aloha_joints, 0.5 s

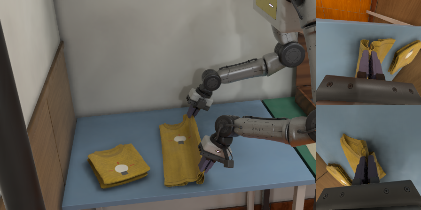R joints -24 -7 1 104 -4 -50 86, 318 -199 61, 50 0 -87, -87 0 -50, 4. L joints -6 29 -45 102 -9 -57 -34, 336 181 62, 50 0 -87, 87 -1 50, 5. Torso joints 555. Base. Camera 544 1344 907, -5 -89 -45, -99 9 -7
[-0.099, 0.512, -0.784, 1.776, -0.152, -1.002, -0.596, 0.05, -0.417, -0.125, 0.019, 1.809, -0.075, -0.868, 1.506, 0.04, 0.555, 0.000, 0.000, 0.000]

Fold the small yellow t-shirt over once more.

[-0.172, 0.489, -0.774, 1.724, -0.318, -0.895, -0.512, 0.07, -0.482, -0.116, 0.017, 1.759, -0.054, -0.684, 1.504, 0.00, 0.555, 0.000, 0.000, 0.000]
